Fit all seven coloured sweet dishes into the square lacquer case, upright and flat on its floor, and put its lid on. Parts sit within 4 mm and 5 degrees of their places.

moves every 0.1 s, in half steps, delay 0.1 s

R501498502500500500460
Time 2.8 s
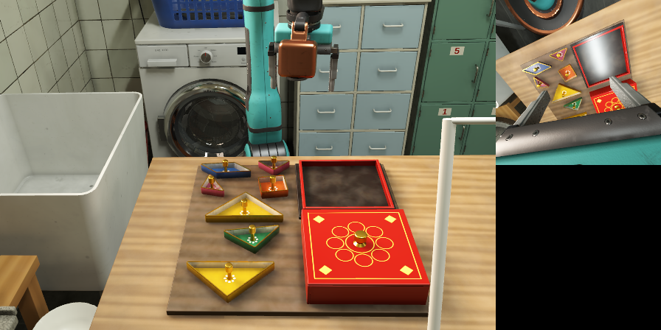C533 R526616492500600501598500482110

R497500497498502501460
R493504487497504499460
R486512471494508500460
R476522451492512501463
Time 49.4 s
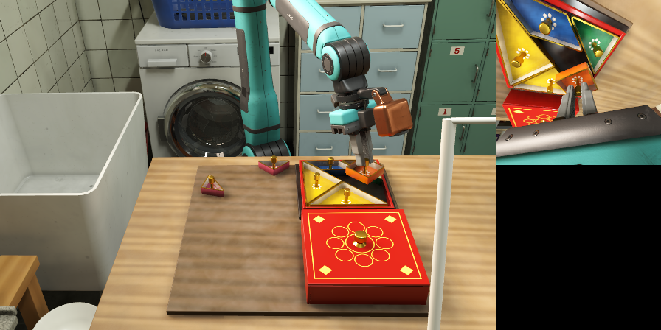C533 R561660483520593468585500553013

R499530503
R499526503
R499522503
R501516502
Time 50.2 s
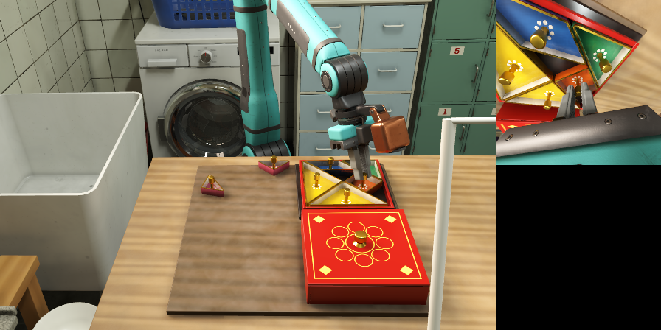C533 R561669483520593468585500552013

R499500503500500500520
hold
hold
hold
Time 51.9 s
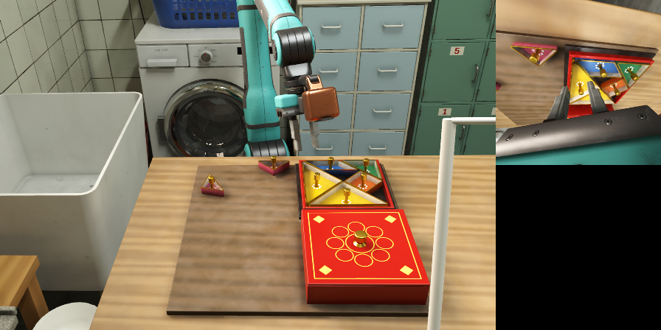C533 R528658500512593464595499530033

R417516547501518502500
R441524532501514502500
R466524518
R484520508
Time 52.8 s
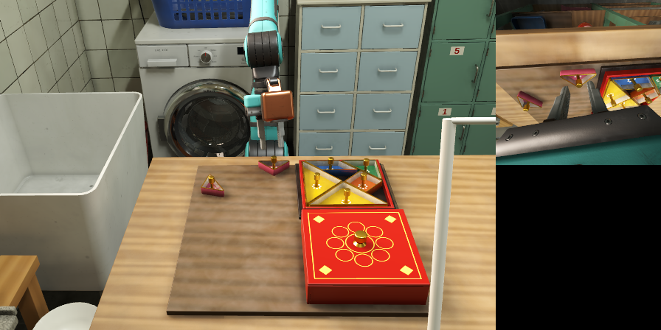C533 R511663510507593463598500517033

hold
R500500500
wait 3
R504508492
R504518488
R505528483
R504532488
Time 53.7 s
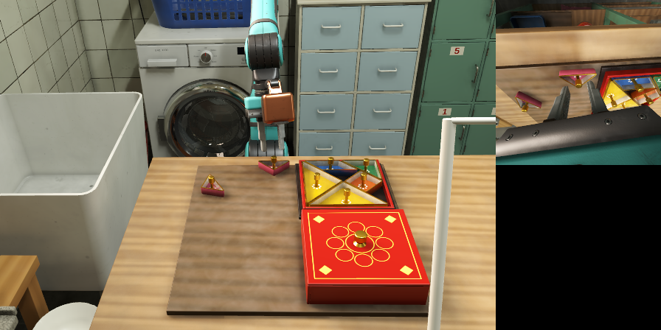C533 R511665508507593463598500517033

R504528492
R501520497
R500510500
hold
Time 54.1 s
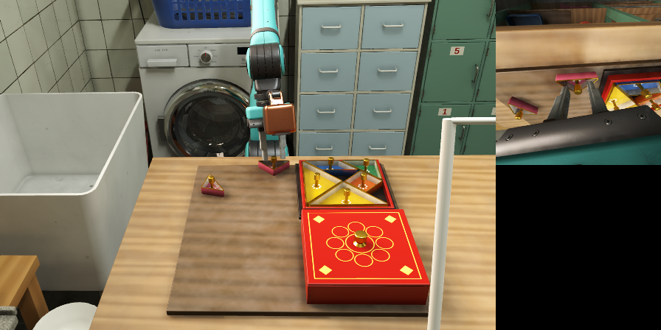C533 R512670507507593463598500517033

R500500500
R500498500500500500467
hold
hold
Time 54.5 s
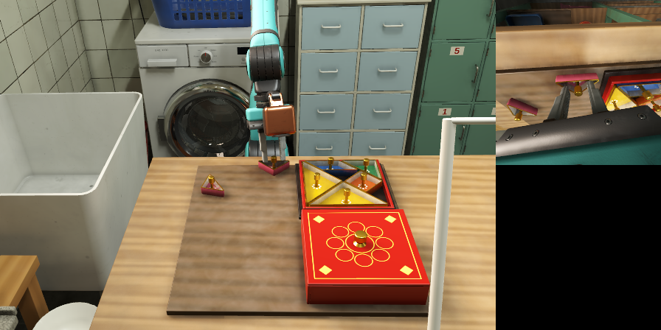C533 R512671507507593463598500517029

hold
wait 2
R501488502
R503474501
R508450497
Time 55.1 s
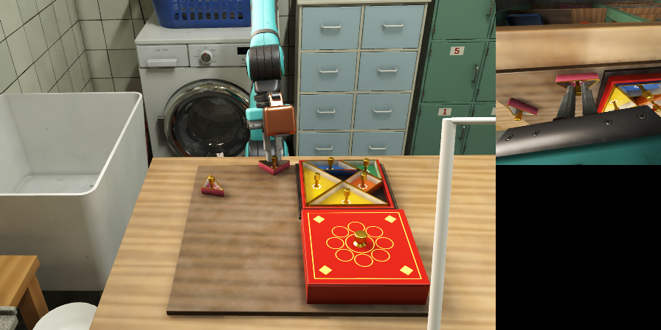C533 R512670507507593463598500517012

R520434491
R548430481
R578438470
R602458459
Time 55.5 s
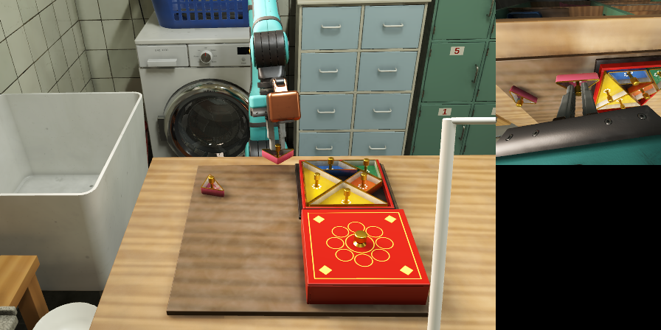C533 R515660505506593463599500517012

R613478454
R615494453
R610500457
R595504464
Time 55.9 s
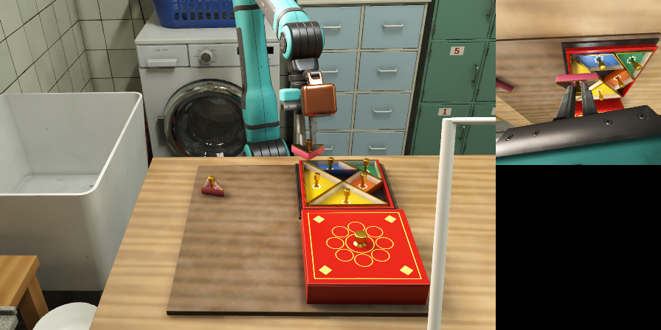C533 R534655497506593463599501517012

R578504470
R555508481
R534508488
R516506497
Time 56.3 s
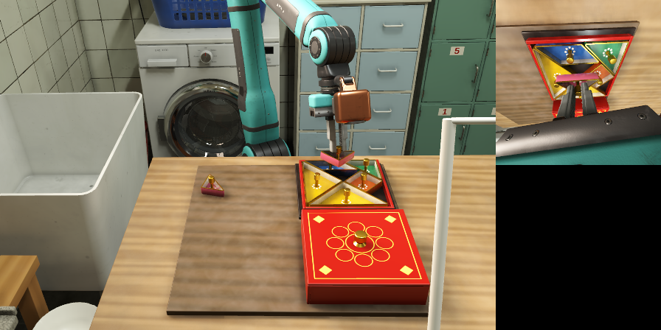C533 R549656491506593463599501517012

R506500500
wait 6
R499498503
hold
hold
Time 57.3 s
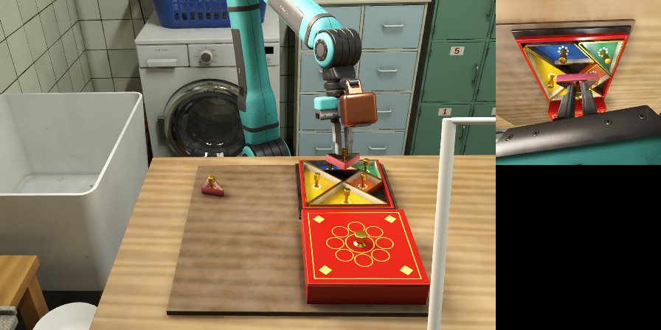C533 R551657491506593463599500517012

hold
R499506503
R499516503
R499528503
R501536502
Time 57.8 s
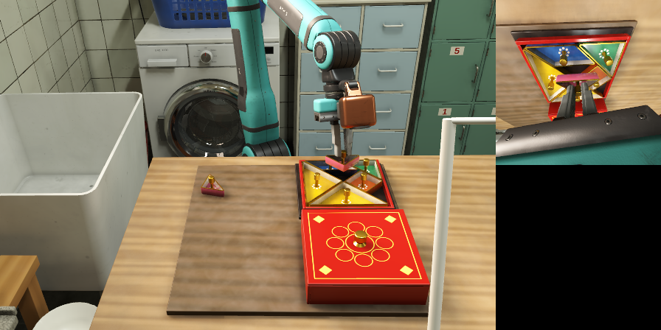C533 R550659491506593463599500517012

R501536502500498500500
R501532502
R499524503
R499522503
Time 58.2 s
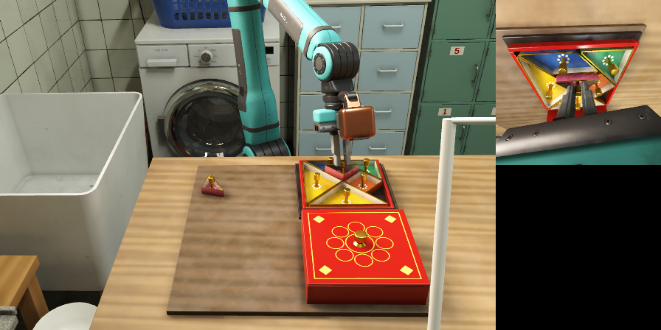C533 R550665491507593463598500518012

R501516502
R501512502
R501506502
hold
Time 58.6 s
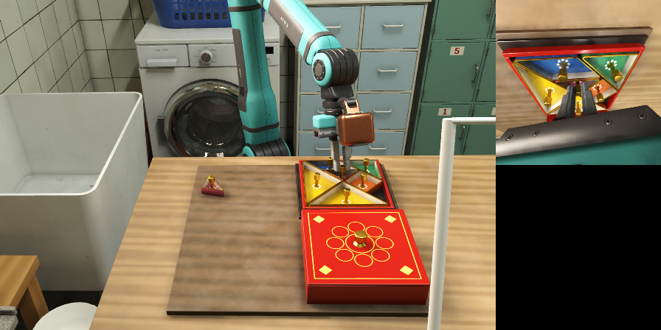C533 R550668491507593463598500518012

hold
R501500502500500500521
hold
hold
hold
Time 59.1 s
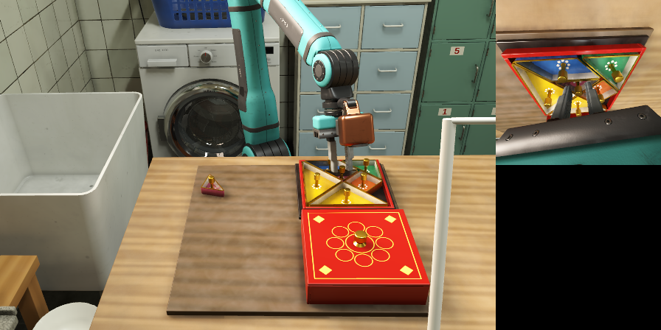C533 R550669491507593463598500518033

R498496501
R498486501
R496474501
R484458502
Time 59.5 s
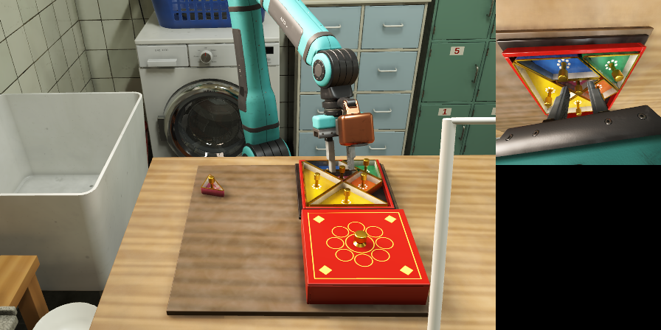C533 R550668491507593463598500518033

R465446502500498500500
R430450501498496501500
R401464501498494501500
R381480500498494501500
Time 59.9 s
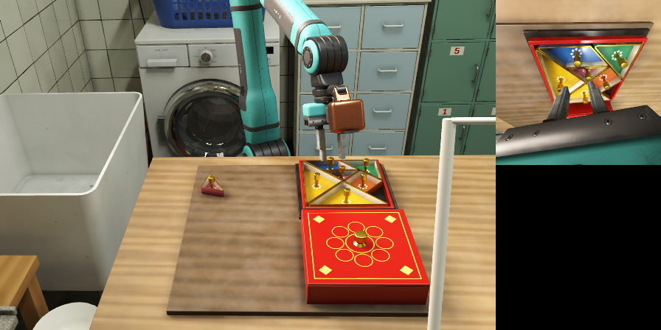C533 R542660491507593463598500520033

R377490499500492500500
R375496500501492502500
R375498500501492502500
R373500501499494503500
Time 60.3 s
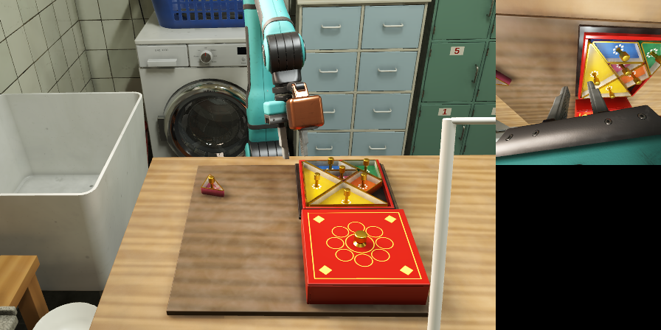C533 R520658490510593464597499525033

R373500501499494503500
R373500501501494502500
R375500500501494502500
R377504499501494502500
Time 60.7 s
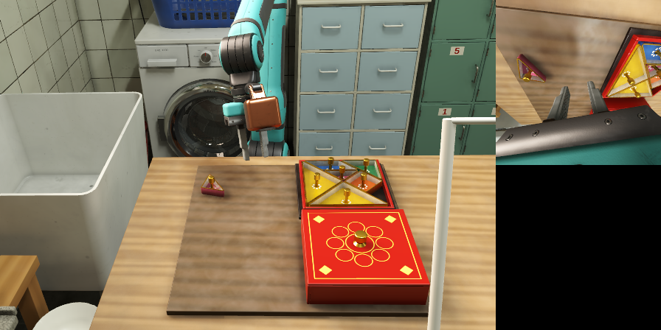C533 R498658490512593464596499529033

R384506501501494502500
R400514499501494502500
R422520500
R449524501501496502500
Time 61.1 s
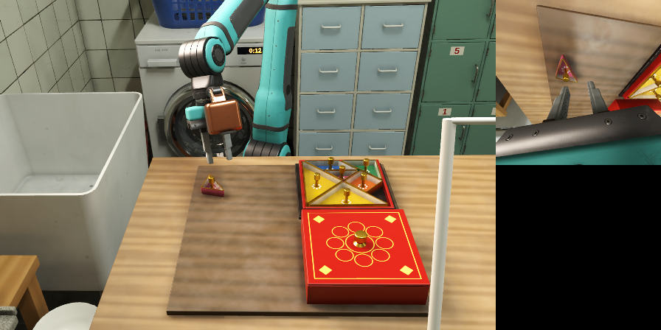C533 R478660489513592464594499533033

R473522503
hold
hold
hold
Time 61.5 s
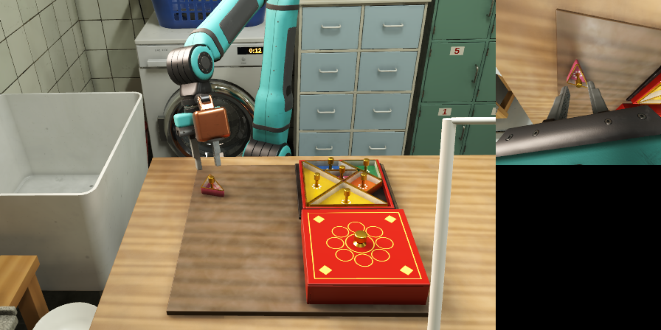C533 R473663490513593465594499534033

hold
R502510493
R506520487
R507530485
R506532487
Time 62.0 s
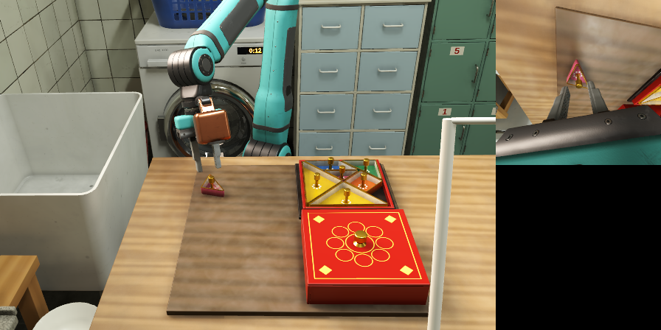C533 R474665488513593465594500534033

R504526492
R503520497
hold
R501504502
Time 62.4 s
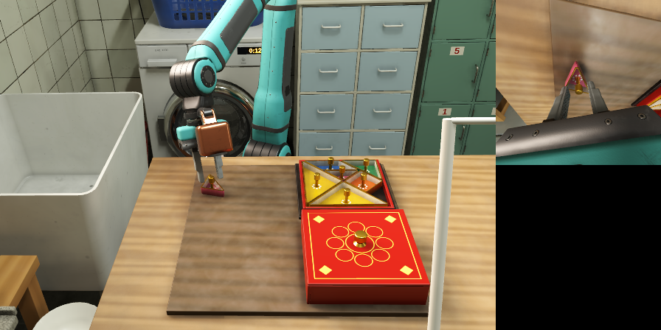C533 R475670486513593465594500534033

hold
R501498502500500500467
hold
hold
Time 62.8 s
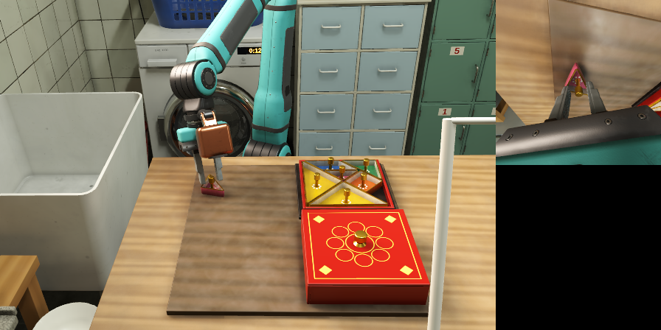C533 R475671486513593465594500534019

hold
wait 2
R499488503
R501474502
R506452500498502501500
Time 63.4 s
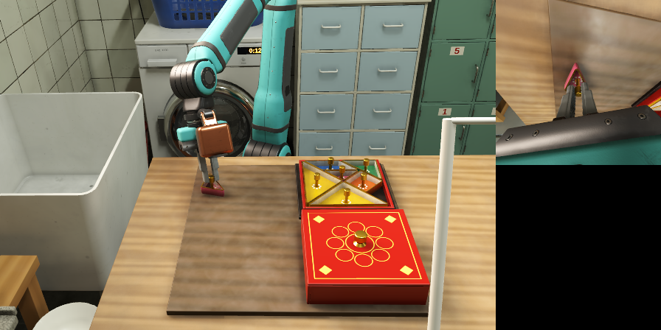C533 R475670486513593465594500534013

R520434497498504501500
R550428493500508500500
R579436489500512500500
R603456485499516498500
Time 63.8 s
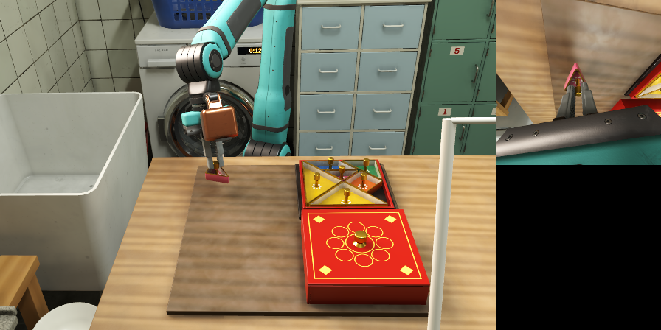C533 R480659486511593464595500531013

R615476484497518499500
R621490482499518498500
R623496482499518498500
R622498480499518498500
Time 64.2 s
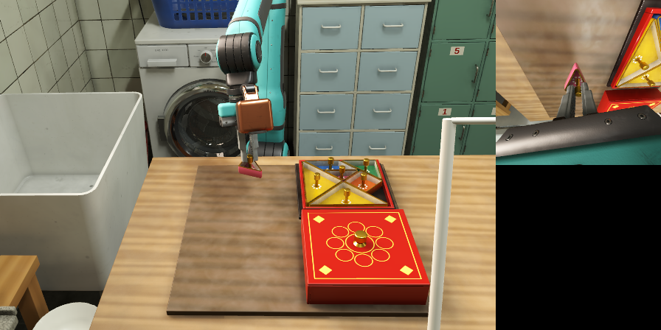C533 R500655482507593463598501520013

R623500482499518498500
R623500482499518498500
R623498482499518498500
R623498482499518498500
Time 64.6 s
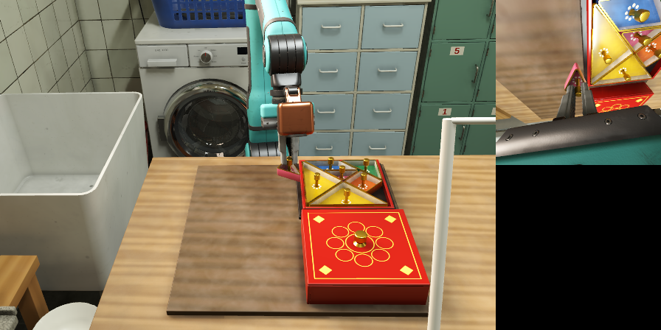C533 R522655479502593463600501508013

R623498482499520498500
R623500482499520498500
R623500482499518498500
R619500483499518498500
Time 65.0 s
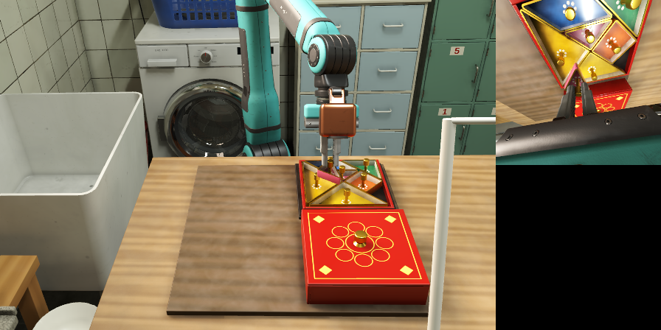C533 R543655475498593462600501495013

R611500484501516497500
R595502487501514497500
R579506489499512498500
R553506494499508498500
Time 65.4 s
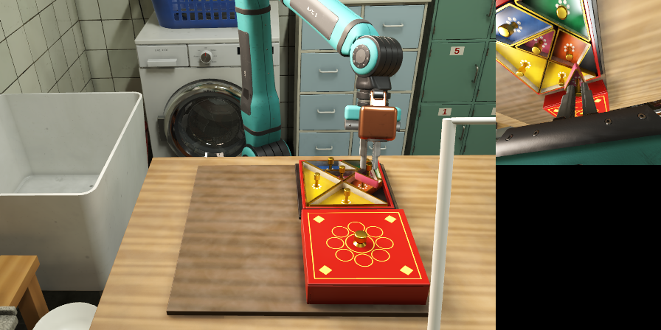C533 R563655472494593463599500486013

R533506497499506498500
R515502499
hold
hold
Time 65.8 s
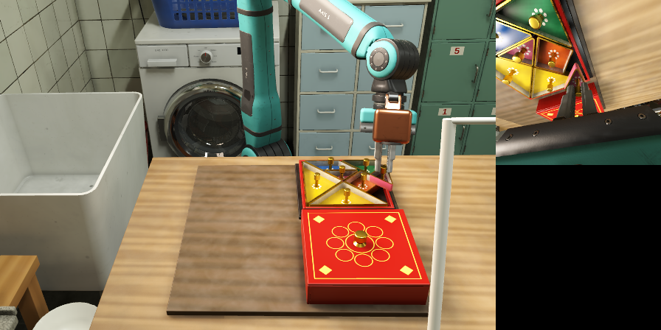C533 R569657471494593463598500482013

hold
R497508503
R495518504
R494530502
R496534501
